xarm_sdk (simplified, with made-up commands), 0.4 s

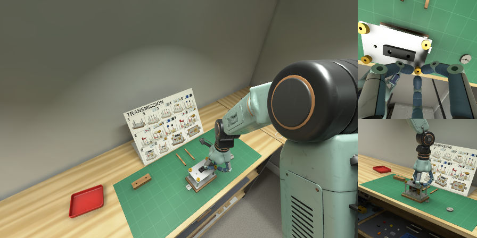R 420 -10 91, 1 1 -100, 23 -97 -1, 18, tips 0 -17 132, 15 8 133, -15 9 133. Base. Camera 57 201 724, 75 -8 -66, -11 -99 0
arm.set_servo_cartesian([420.3, -10.0, 91.5, -179.7, -0.4, 13.1])
arm.set_gripper_position(110)
arm.move_thumb(0.0, -17.3, 132.5)
arm.move_index(14.9, 8.4, 132.6)
arm.move_middle(-14.7, 8.9, 132.6)
base.move(0.0, 0.0, 0.0)

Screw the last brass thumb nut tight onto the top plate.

arm.set_servo_cartesian([420.4, -9.9, 91.4, -179.8, -0.4, 68.9])
arm.set_gripper_position(111)
arm.move_thumb(0.0, -17.5, 132.7)
arm.move_index(15.3, 8.2, 132.5)
arm.move_middle(-14.8, 8.8, 132.8)
